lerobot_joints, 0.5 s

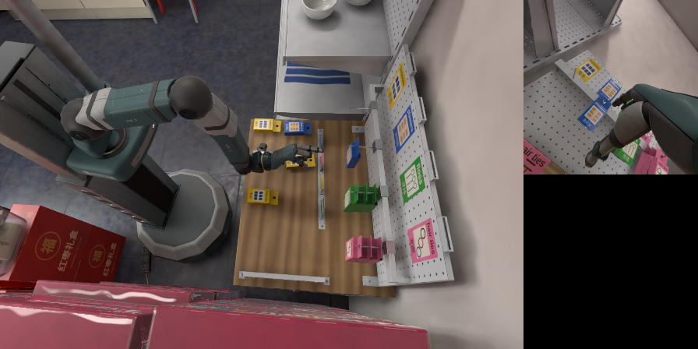R joints -10 69 104 -97 -3, 693 121 156, 91 12 -39, 38 11 92, 68, tips 15 -10 124, 15 103 125, 6 44 74. Torso joints 650. Base. Camera 679 -317 981, -16 38 -91, 97 22 -7
{"j1.pos": -9.7, "j2.pos": 68.6, "j3.pos": 104.4, "j4.pos": -96.8, "j5.pos": -3.1, "grip.pos": 71, "thumb_x.pos": 15.0, "thumb_y.pos": -9.9, "thumb_z.pos": 123.7, "index_x.pos": 15.0, "index_y.pos": 103.2, "index_z.pos": 124.5, "middle_x.pos": 6.4, "middle_y.pos": 43.9, "middle_z.pos": 74.0, "t1.pos": 650.1, "forward.pos": 0.0, "left.pos": 0.0, "turn_left.pos": 0.0}

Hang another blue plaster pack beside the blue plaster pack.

{"j1.pos": -11.9, "j2.pos": 50.1, "j3.pos": 130.2, "j4.pos": -70.7, "j5.pos": 4.8, "grip.pos": 71, "thumb_x.pos": 15.1, "thumb_y.pos": -9.9, "thumb_z.pos": 124.0, "index_x.pos": 15.0, "index_y.pos": 102.5, "index_z.pos": 125.1, "middle_x.pos": 6.4, "middle_y.pos": 43.9, "middle_z.pos": 74.1, "t1.pos": 650.1, "forward.pos": 0.0, "left.pos": 0.0, "turn_left.pos": 0.0}
